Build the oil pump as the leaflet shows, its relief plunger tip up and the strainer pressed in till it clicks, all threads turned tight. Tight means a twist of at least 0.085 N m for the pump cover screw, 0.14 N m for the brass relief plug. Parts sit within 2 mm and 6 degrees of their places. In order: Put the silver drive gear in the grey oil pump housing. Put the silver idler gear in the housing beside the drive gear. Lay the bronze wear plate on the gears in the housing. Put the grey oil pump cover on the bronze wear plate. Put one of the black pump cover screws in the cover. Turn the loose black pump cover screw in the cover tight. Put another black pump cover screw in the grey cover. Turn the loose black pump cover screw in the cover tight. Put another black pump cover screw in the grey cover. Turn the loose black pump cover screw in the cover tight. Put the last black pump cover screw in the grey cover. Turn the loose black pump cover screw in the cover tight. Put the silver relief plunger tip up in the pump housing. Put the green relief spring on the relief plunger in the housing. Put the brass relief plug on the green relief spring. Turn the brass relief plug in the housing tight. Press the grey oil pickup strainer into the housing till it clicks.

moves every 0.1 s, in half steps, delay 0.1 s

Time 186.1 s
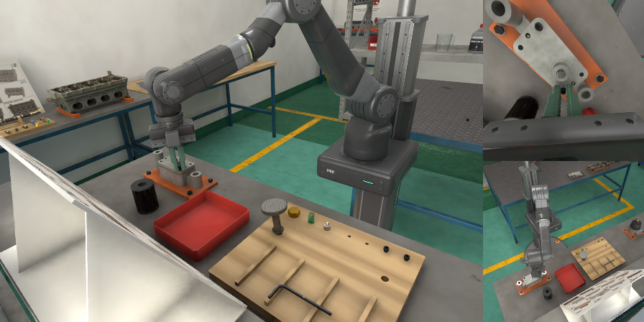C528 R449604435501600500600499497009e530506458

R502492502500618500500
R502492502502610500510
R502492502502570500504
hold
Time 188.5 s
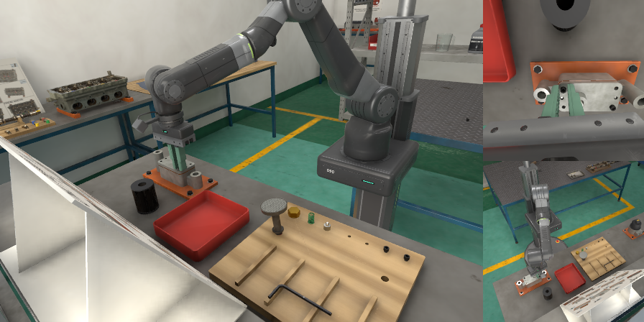C528 R449603436500600500414500551013e530506458

R502498502498382500500
R502498500498382500500
R502498500500382500500
R502498500500382500500
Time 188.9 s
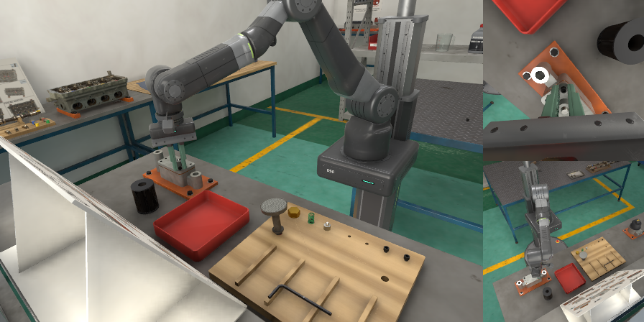C528 R449603436500600500411500454013e530506458

R504498500498382500500
R504498500498382500500
R502496500498382500500
R502496500498390500487
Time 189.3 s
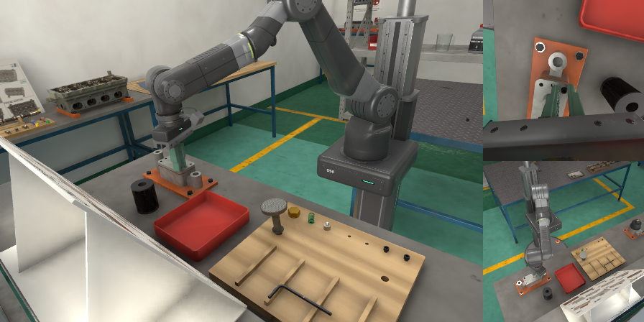C528 R449603436500600500480500402013e530506458

R502498502500430502500
hold
hold
hold
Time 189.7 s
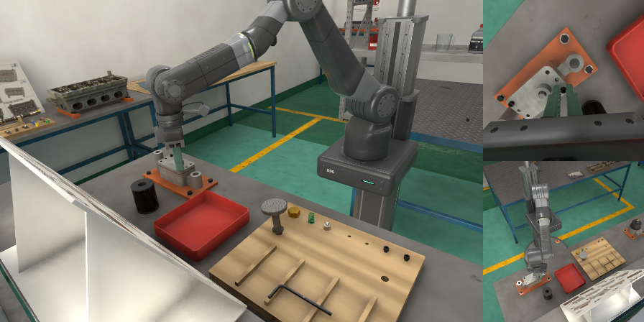C528 R449603436500600500522500403009e531506458

hold
R502498502500550500500
R502498502500600500500
R502498502500618500500
R502498502500620500500
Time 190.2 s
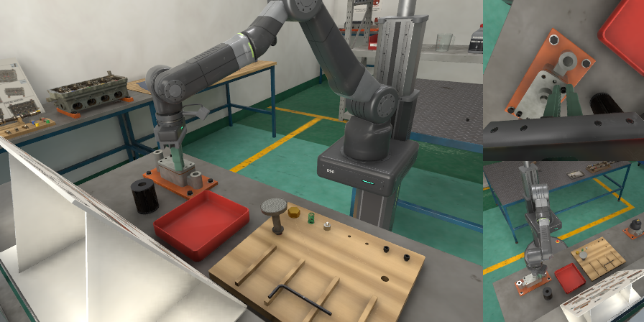C528 R449603436500600499486499401009e531506458

R502498502502620500500
R502498502502620500500
R502498502502618500500
R502498502502618500500
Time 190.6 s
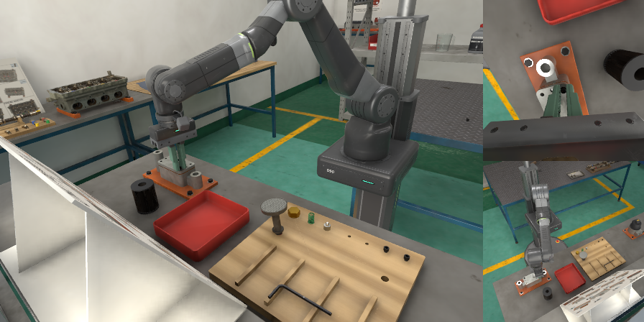C528 R449603436500600500409499460009e531506458

R502498502502618500500
R502498502500618500500
R502498502500618500500
R502498502502618500500
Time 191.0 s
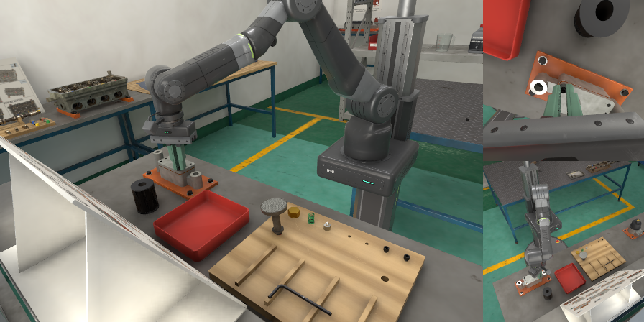C528 R449603436500600500407500536009e530506458

R502498502502618500500
R502498502502618500500
R502498502502618502500
R502498502502618502500
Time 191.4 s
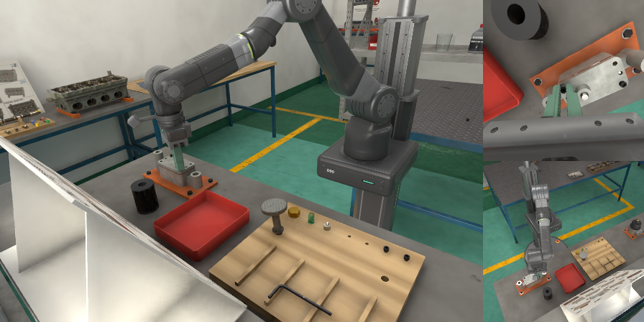C528 R449603436501600500480500598009e530506458

R502500502500618500500
R502500502500618500500
R502500502502618500500
R502500502502618500500
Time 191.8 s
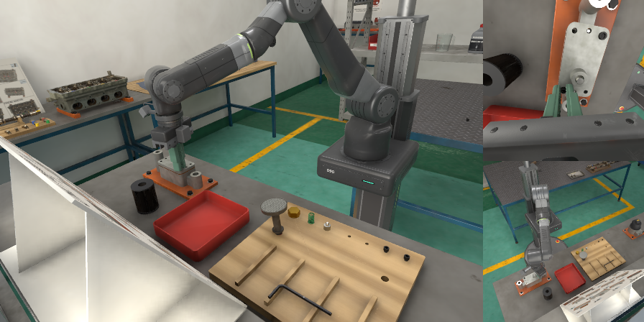C528 R449603436501600500564500577009e530506458

R502500502502618502500
R502500502502618502500
R502500502500618500500
R502500502500618500500
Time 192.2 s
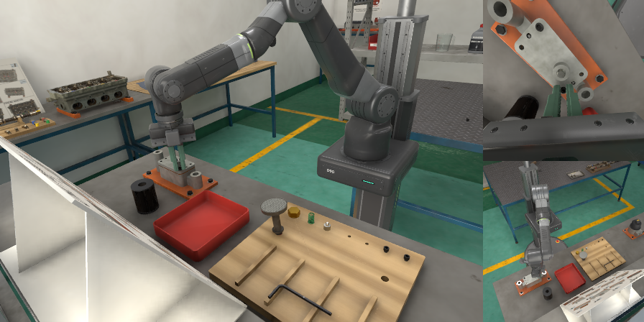C528 R449603436501600500600499498009e530506458

R502500502502618500500
R502500502502610500510
R502500502502570500504
hold
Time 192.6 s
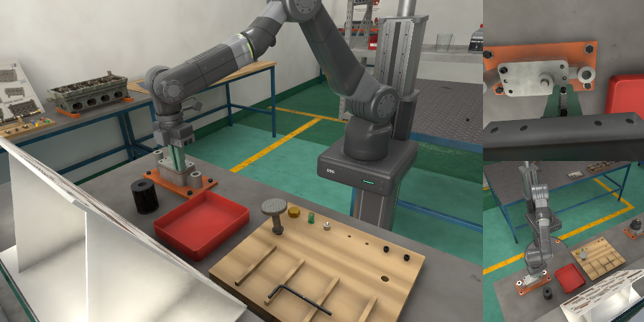C528 R449603436500600499566499425009e530506458

hold
R504498500500492502500
R504496500500450502500
R502496500500404500500
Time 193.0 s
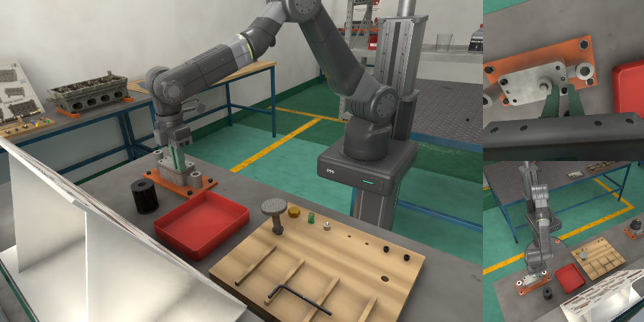C528 R449603436500600500568500427013e530506458

R502498500498386500500
R502498500498382500500
R502498500500382500500
R502498500500382500500
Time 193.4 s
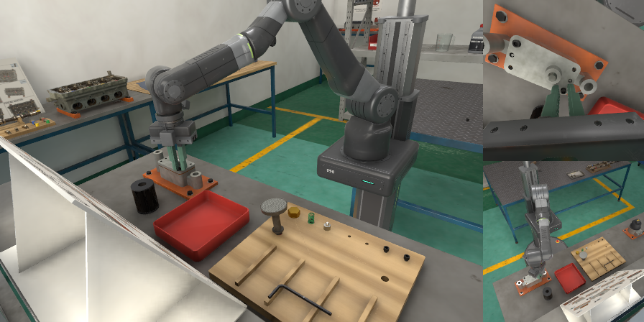C528 R449603436500600499600500492013e530506458

R504498500500382500500
R504498502500382500500
R502498502500382500500
R502498500500382498500
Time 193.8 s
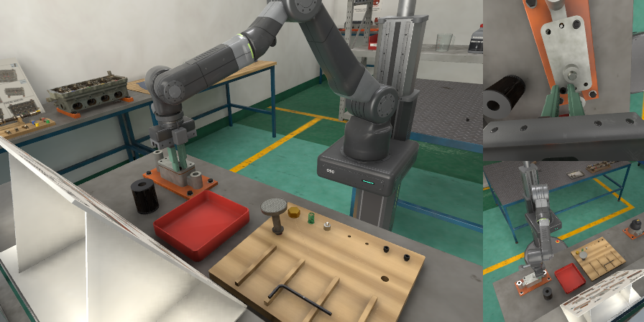C528 R449603436500600500560500580013e530506458

R502498500500382498500
R502498500498382500500
R504498502498382500500
R504498502500382500500
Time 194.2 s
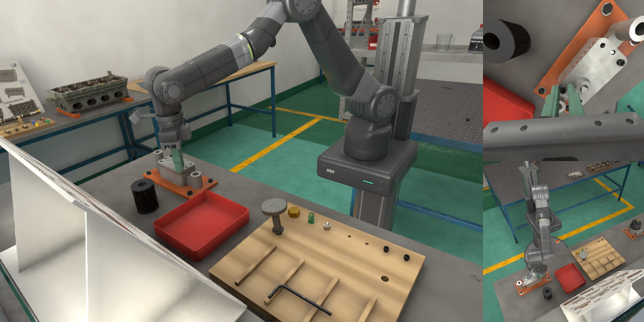C528 R449603436500600500486500599013e530506458

R502498500500382500500
R502498500500382500500
R502498500500382500500
R502498500498382500500
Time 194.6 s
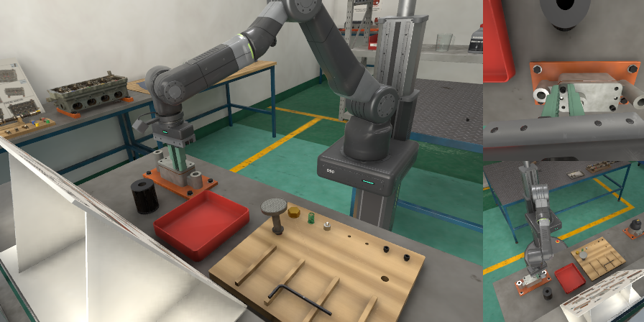C528 R449603436500600501414500551013e530506458

R502498500498382500500
R502498500500382500500
R502498500500382500500
R502498500498382500500
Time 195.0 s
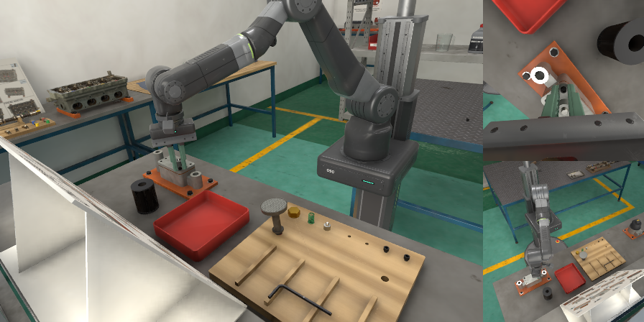C528 R449603436500600500411500454013e530506458

R504498500498382500500
R504498500500382500500
R502498500500382500500
R502498500498390500487
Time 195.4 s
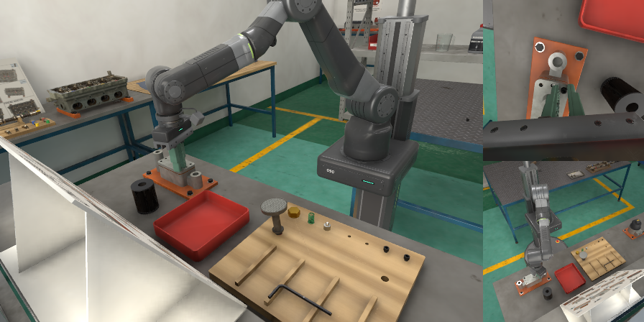C528 R449603436500600500480500402013e530506458

R502498502498432500500
R504498502500476500500
hold
hold
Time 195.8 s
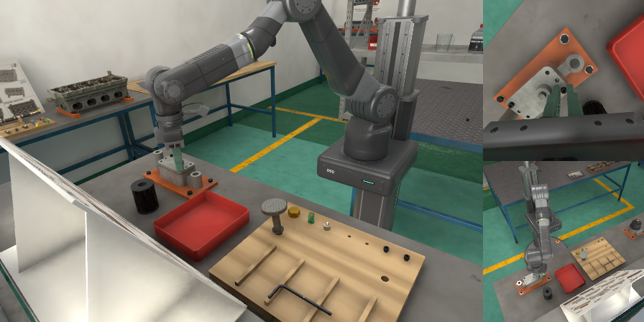C528 R449603436500600500522500403009e530506458

hold
R502498502500500500500
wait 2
R502498502500550502500
R502498502500600502500
R502498502502618500500
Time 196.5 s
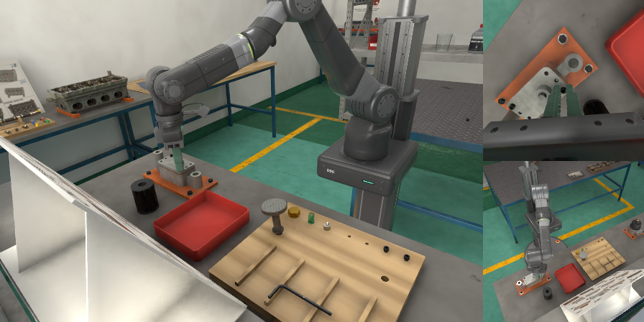C528 R449603436499600499497499400009e531506458

R502498502502618500500
R502498502502618500500
R502498502502618500500
R502498502502618500500
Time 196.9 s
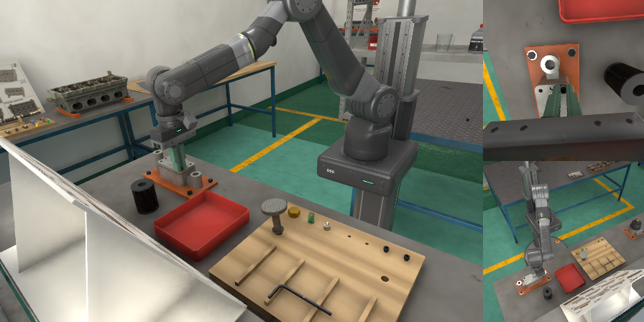C528 R449603436500600500420500440009e530506458

R502498502502618500500
R502498502502618500500
R502498502502618502500
R502496502502620502500
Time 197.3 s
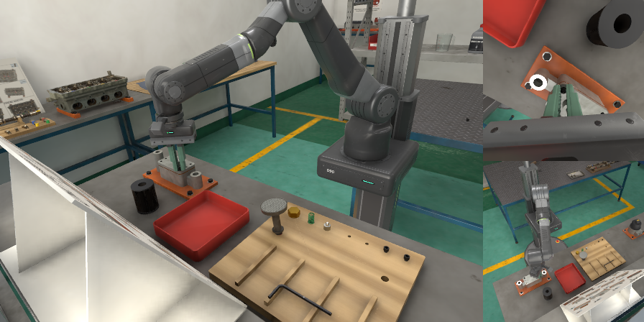C528 R449604436500600500403500525009e530506458

R502496502500620500500
R502496502500618500500
R502496502502618500500
R502496502502618500500
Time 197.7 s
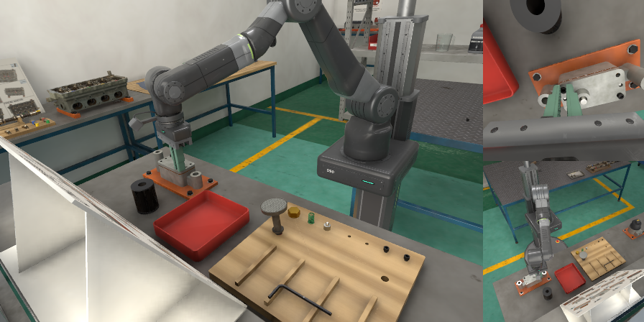C528 R449604436500600500459500591009e530506458

R502496502502618502500
R502496502502618502500
R502496502500618500500
R502496502500618500500
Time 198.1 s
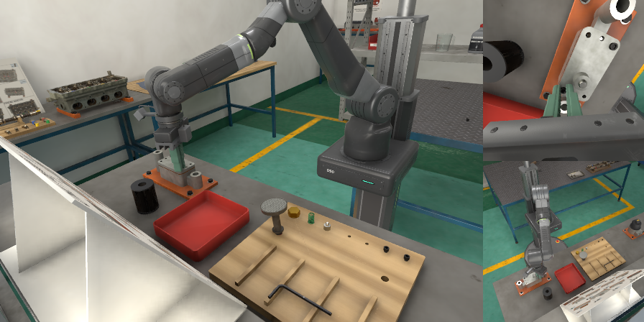C528 R449604436501600501536499593009e530506458

R502496502502618500500
R502496502502618500500
R502496502502618502500
R502496502502618502500
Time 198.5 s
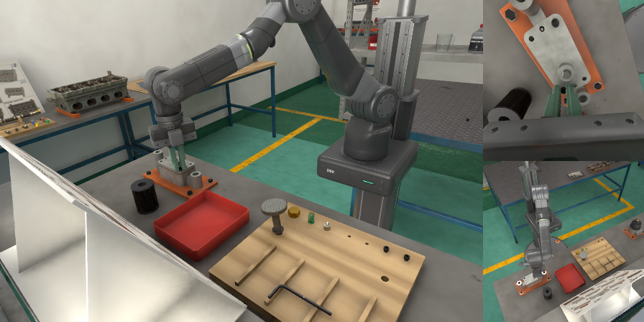C528 R449604436501600499598499520009e530506458

R502496502502618500500
R502496502502618500500
R502496502502610502510
R502496502500568502504
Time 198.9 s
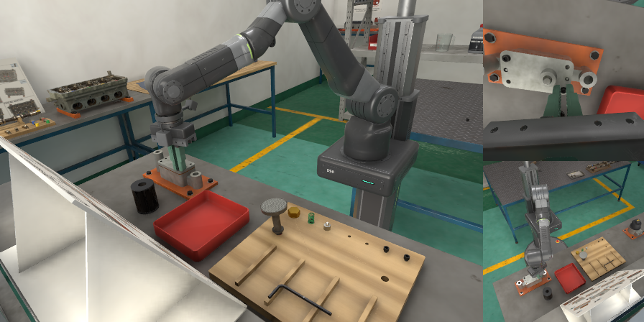C528 R449604436501600499577499436009e530506458

R502496502500524500500
hold
R502496502502492500500
R502496502500450502500
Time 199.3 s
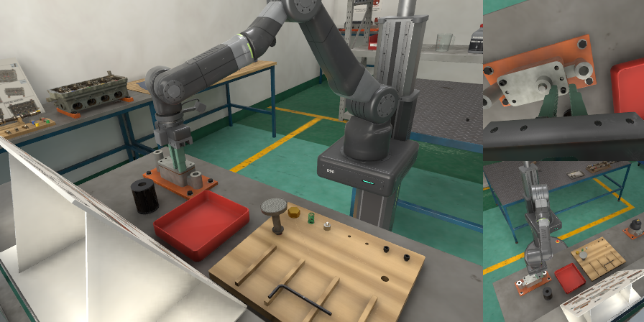C528 R449603436501600499563499422013e530506458

R504500500500406500500
R504500500500386500500
R502498498498384500500
R502496500498384500500
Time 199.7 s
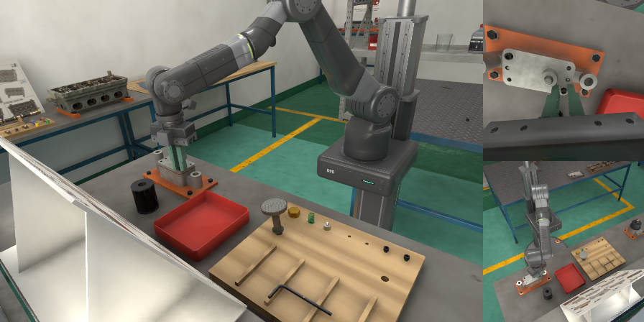C528 R449603436500600500598500480013e530506458

R502498502500384500500
R502498502500384500500
R504498500500384500500
R504498500500384500500
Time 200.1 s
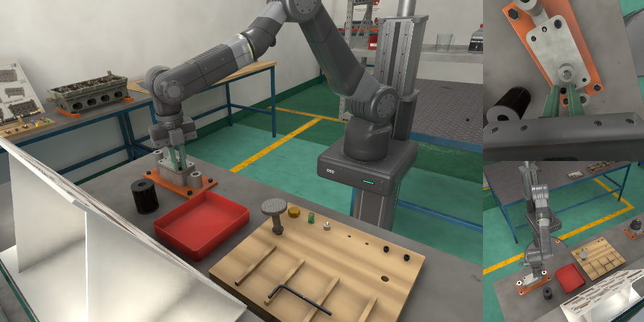C528 R449603436500600500584500554013e530506458

R502498500500384500500
R502498500498384500500
R502498500498384498500
R502498502500384500500
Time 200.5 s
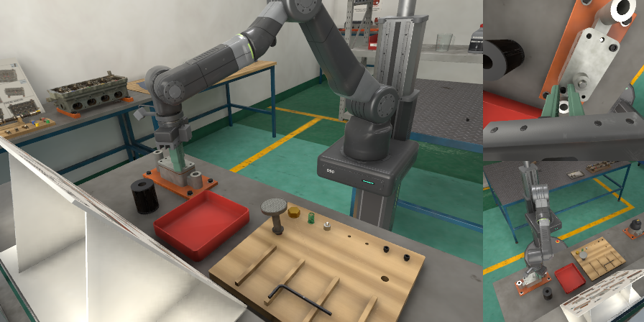C528 R449603436500600500501500600013e530506458

R502498500500384500500
R504498500500384500500
R502498500500384500500
R502498500500384500500
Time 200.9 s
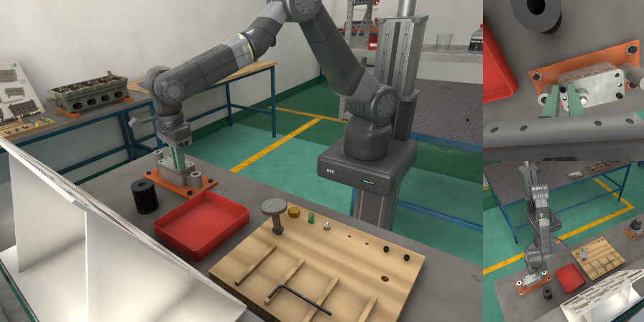C528 R449603436500600501424500565013e530506458

R502498500500392500487
R504498502500432500500
R504498502500476500500
R502498500
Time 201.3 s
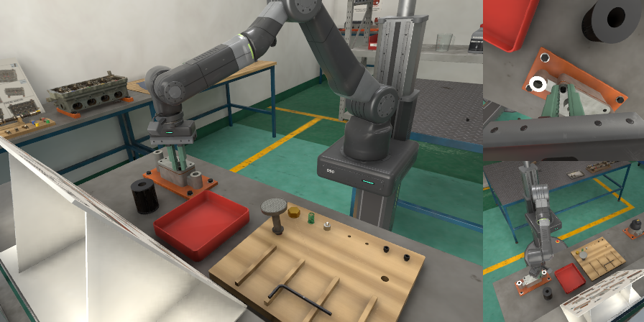C528 R449603436500600501400500508009e530506458

hold
hold
R502498500500544500500
R502498500500590502500
R502498500500606502500
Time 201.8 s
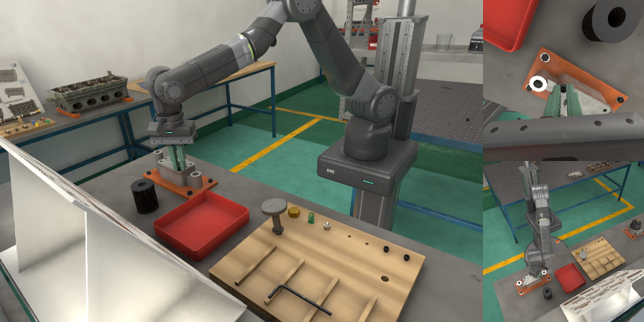C528 R449603436500600501404500529009e530506458

R502498500500606500500
R502498500500606500500
R502498502500608502500
R502498502500608502500
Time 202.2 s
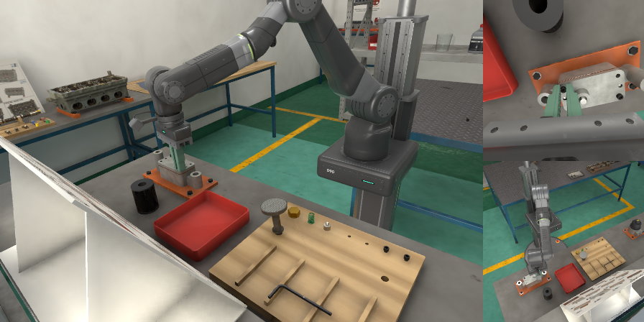C528 R449603436500600500455500589009e530506458

R502498502502606500500
R502498502502606500500
R502498502500606500500
R502498502500608502500
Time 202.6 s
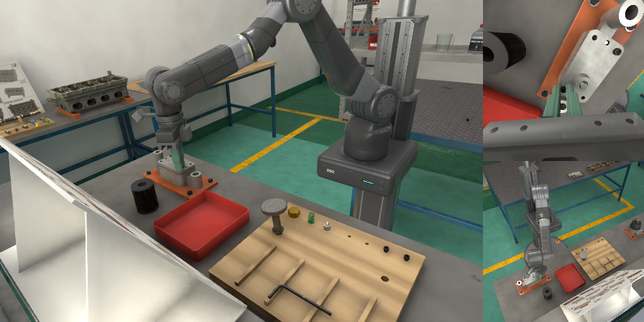C528 R449603436501600500524499597009e530506458

R502498502502608500500
R502498502502606500500
R502498502500606500500
R504498502500608502500
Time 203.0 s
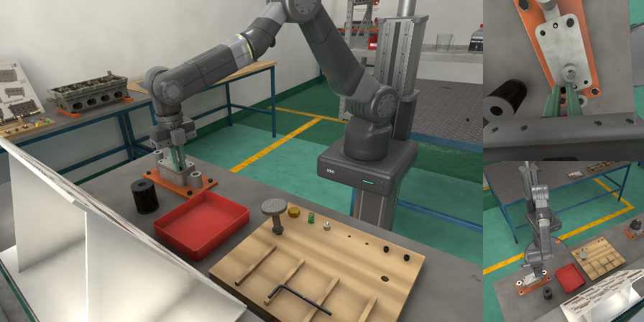C528 R449603436501600500592499540009e530506458

R504498502502600500500
R504498500502562500500
R502498500500522500500
hold
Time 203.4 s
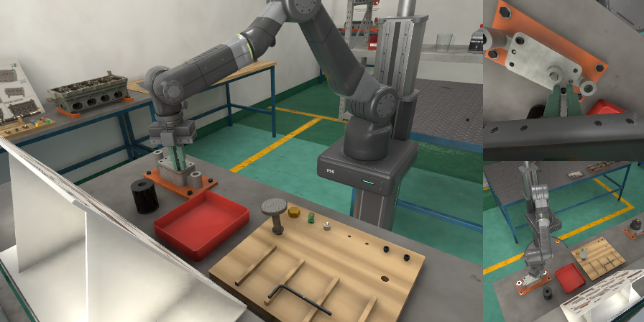C528 R449603436501600500599499484009e530506458

hold
R502498500500500500510
R502498500500500500506
hold
hold
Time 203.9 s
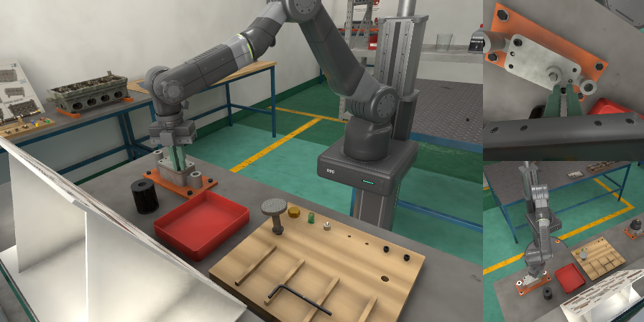C528 R449603436501600500599499483018e530506458

hold
hold
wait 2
R504480500
R506464498500500502507
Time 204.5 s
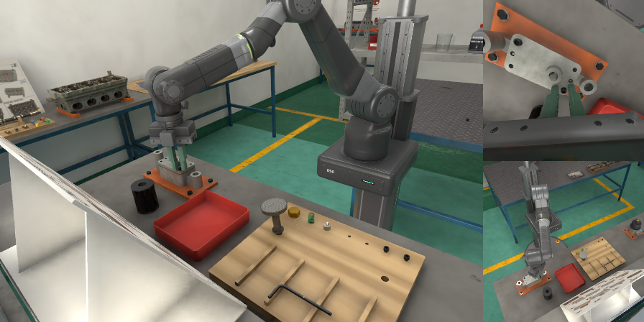C528 R449602436501600500599499483015e530506458

R511452491498492506500
R523448480497480510500
R541454465493462519500
R556466450494448525500
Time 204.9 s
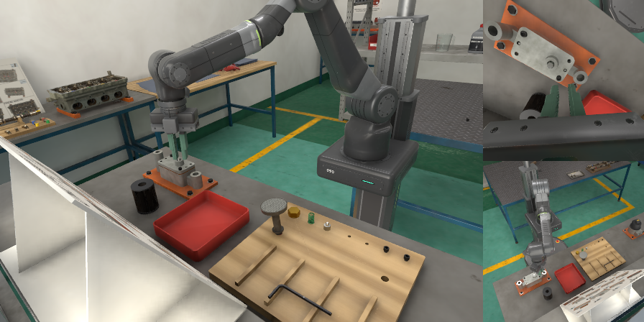C528 R454592431493600496600507499022e540498460

R566478443494444525500
R568486441496442524500
R568490443498442524500
R570492441498442522500
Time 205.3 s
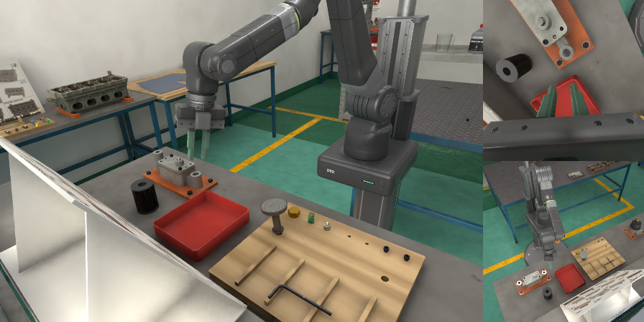C528 R468589418477597487588526541022e556489461

R572494440500442520500
R574494442502442520500
R576494442503442518500
R578496442503442518500
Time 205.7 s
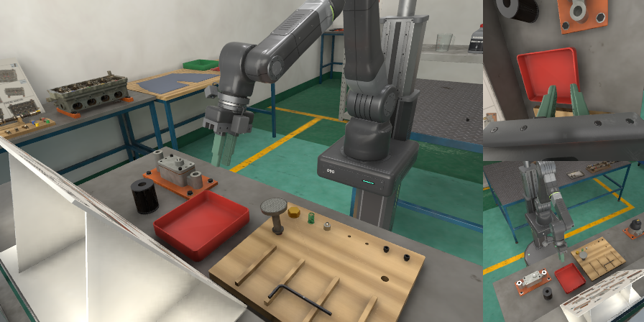C528 R484588405471593477557536574022e567485461

R578498442505442516500
R580500444509442513500
R582500444511442511500
R582500446511442511500
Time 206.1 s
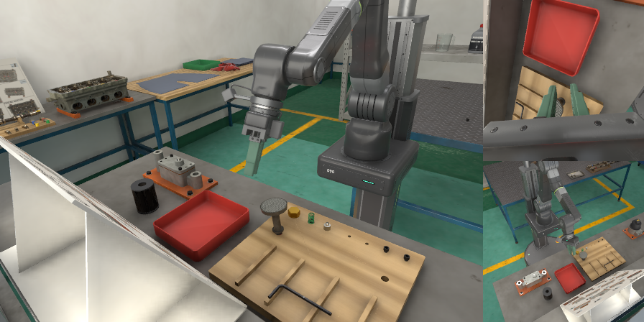C528 R501588392473591470515535593022e575483461

R582502448513442509500
R584502448515442507500
R584504448517442507500
R585506451518442505500
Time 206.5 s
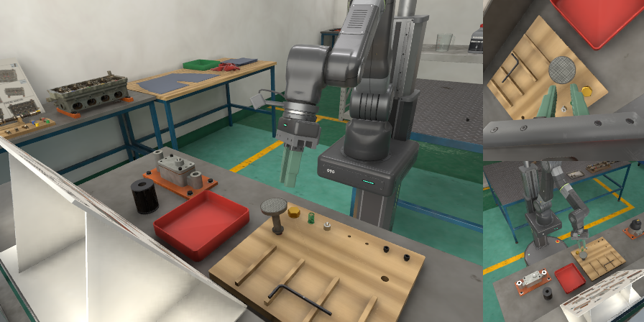C528 R520589380480593470471523593022e580483457

R583506454518442503500
R583506454520442500500
R583510456522440498500
R583512458522440498500
